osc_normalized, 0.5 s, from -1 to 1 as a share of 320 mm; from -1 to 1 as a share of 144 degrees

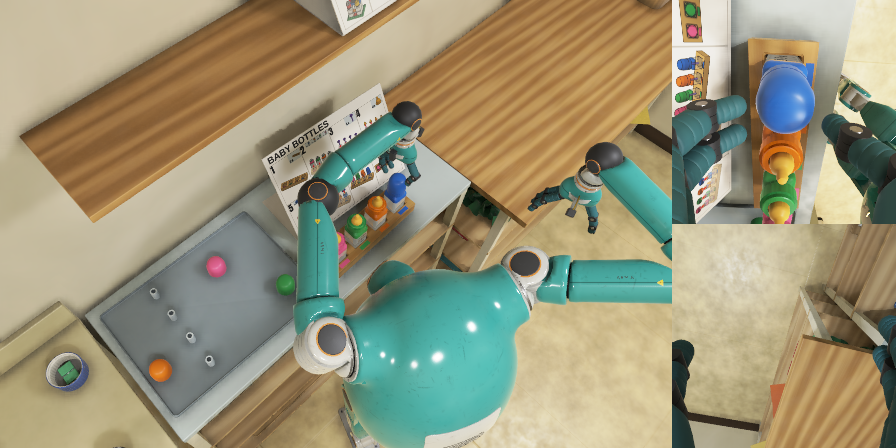R 151 -429 282, 0 0 -100, 75 66 0, 126, tips 0 -75 146, 12 74 147, -12 74 147. L 453 -132 190, -2 -2 -100, -91 -42 3, 53, tips 0 36 145, 12 -34 146, -12 -35 146. Base. Camera -305 346 1453, 46 -18 -87, -34 -94 2

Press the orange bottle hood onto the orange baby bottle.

[0.000, 0.000, 0.000, 0.000, 0.000, 0.000, -1.00, 0.000, 0.000, 0.000, 0.000, 0.000, 0.000, 0.000, 0.000, 0.000, -0.095, 0.283, 0.062, 0.006, 0.001, 0.155, 0.08, 0.000, 0.003, 0.000, 0.000, -0.005, 0.003, 0.000, -0.007, 0.003, 0.000, 0.000, 0.000]
